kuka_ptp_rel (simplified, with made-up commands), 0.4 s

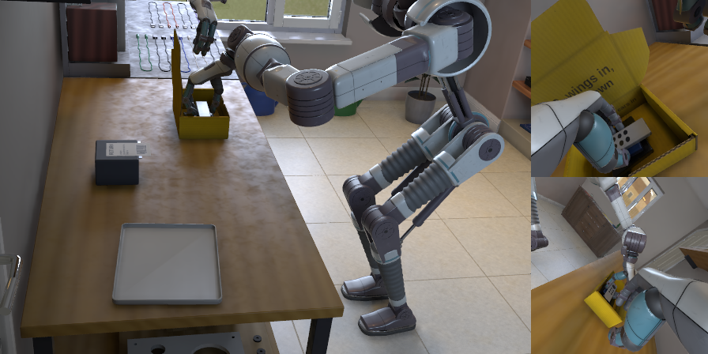R joints 121 71 -92 99 135 -60 -88, 701 -312 934, 25 23 -94, -13 97 21, 46, tips 21 25 153, 30 91 155, 6 91 155. L joints 107 24 -87 108 39 -86 84, 716 -90 813, -1 0 -100, -100 3 1, 36, tips 21 -28 153, 30 -85 155, 6 -85 155. Torso joints 353. Base. Camera 1027 1817 1633, -24 -85 -48, -97 22 9

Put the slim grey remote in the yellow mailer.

R: PTP_REL {A1 0.67, A2 -7.24, A3 1.12, A4 -7.79, A5 -0.28, A6 -13.60, A7 -8.59}
R: GRIP(46.5)
L: PTP_REL {A1 2.16, A2 0.30, A3 1.43, A4 1.17, A5 2.73, A6 -1.74, A7 -0.52}
L: GRIP(49.1)
L: SET_thumb({thumb_x 0.3, thumb_y 6.3, thumb_z 0.1})
L: SET_index({index_x 0.0, index_y -6.5, index_z 0.2})
L: SET_middle({middle_x 0.0, middle_y -6.3, middle_z 0.2})
SET_torso({t1 2.1})
